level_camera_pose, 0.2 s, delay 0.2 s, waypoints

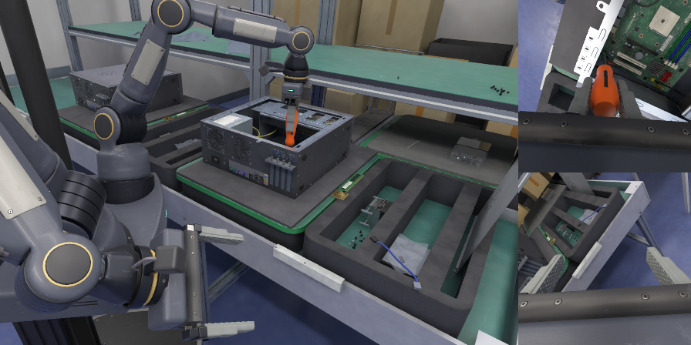R -23 365 343, 78 47 41, 15 50 -85, 110. L 98 348 898, -2 100 -7, 29 8 95, 32. Camera 672, 1 49 87, 100 -2 0
R494591336578547541515550415110 L525587475498600493529508595032

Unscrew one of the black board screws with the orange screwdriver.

L525587475498600493443504582000
